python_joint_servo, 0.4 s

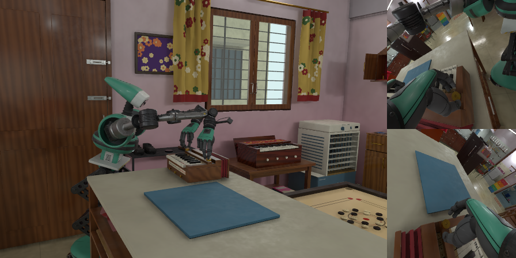R joints 129 40 -113 63 77 -112 117, 614 -402 130, 0 0 -100, -24 -97 0, 45, tips 15 17 124, 24 77 126, 6 77 126, -10 40 66, -22 39 59. L joints 114 -3 -82 54 127 -86 -66, 488 -160 132, 0 0 -100, 59 81 0, 33, tips 19 -23 124, 25 -72 126, 4 -70 125, -10 -42 58, -22 -40 52. Torso joints 147. Base. Camera 623 -1916 466, -6 99 -13, 100 6 2
right.servo_j([2.257, 0.691, -1.971, 1.108, 1.351, -1.956, 2.046])
right.gripper.move(0.045)
right.move_thumb(0.015, 0.017, 0.124)
right.move_index(0.024, 0.077, 0.126)
right.move_middle(0.006, 0.077, 0.126)
right.move_ring(-0.010, 0.040, 0.066)
right.move_little(-0.022, 0.039, 0.059)
left.servo_j([1.992, -0.058, -1.440, 0.950, 2.223, -1.496, -1.144])
left.gripper.move(0.033)
left.move_thumb(0.019, -0.023, 0.124)
left.move_index(0.025, -0.072, 0.126)
left.move_middle(0.004, -0.070, 0.125)
left.move_ring(-0.010, -0.042, 0.058)
left.move_little(-0.022, -0.040, 0.052)
torso.move(0.147)
base.move(0.000, 0.000, 0.000)

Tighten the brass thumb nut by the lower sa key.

right.servo_j([2.519, 1.013, -1.978, 1.543, 1.262, -1.925, 1.700])
right.gripper.move(0.070)
right.move_thumb(0.015, 0.004, 0.124)
right.move_index(0.024, 0.089, 0.126)
right.move_middle(0.006, 0.089, 0.125)
right.move_little(-0.021, 0.039, 0.059)
left.servo_j([2.088, 0.151, -1.370, 1.340, 2.247, -1.414, -0.818])
left.gripper.move(0.070)
left.move_thumb(0.016, -0.005, 0.124)
left.move_index(0.024, -0.089, 0.126)
left.move_middle(0.006, -0.089, 0.125)
left.move_ring(-0.010, -0.040, 0.066)
left.move_little(-0.021, -0.039, 0.058)
